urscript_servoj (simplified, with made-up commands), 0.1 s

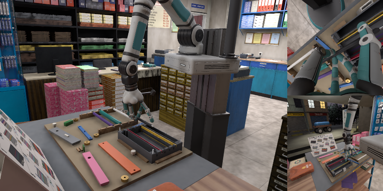R joints -22 44 119 0 28 2, 412 142 95, -18 -7 -98, 93 33 -20, 8, tips 0 -13 146, 89 -29 145, 7 10 146, -7 10 147, -89 -29 145. Torso joints 886. Base. Camera 689 1080 485, -30 -91 -27, -95 31 2
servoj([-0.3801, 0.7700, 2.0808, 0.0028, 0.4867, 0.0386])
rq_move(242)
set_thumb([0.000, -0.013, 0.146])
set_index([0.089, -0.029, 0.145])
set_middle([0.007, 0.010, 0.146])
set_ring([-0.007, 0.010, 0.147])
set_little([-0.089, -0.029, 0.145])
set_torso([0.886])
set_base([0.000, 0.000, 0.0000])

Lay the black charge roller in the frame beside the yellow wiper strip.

servoj([-0.5053, 0.8038, 2.0117, 0.0724, 0.5740, 0.1000])
rq_move(255)
set_thumb([0.000, 0.002, 0.137])
set_middle([0.000, -0.001, 0.139])
set_ring([-0.001, -0.002, 0.139])
